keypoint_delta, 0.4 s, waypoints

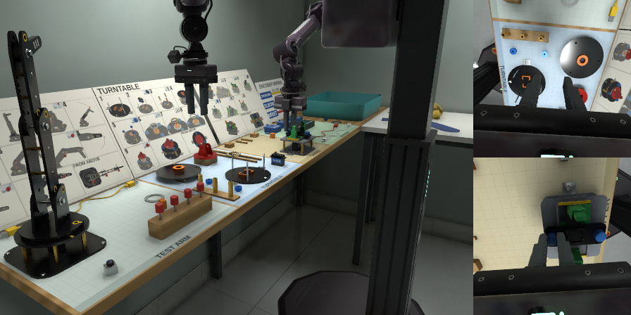R 194 307 1322, 0 100 0, 84 0 -55, 15. L -109 173 981, 1 100 0, -83 1 55, 34. Base. Camera 387, 0 30 95, 100 1 0

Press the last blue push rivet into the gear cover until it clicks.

R500500500487501508512501491 L501500500499500500499500500 B500500500
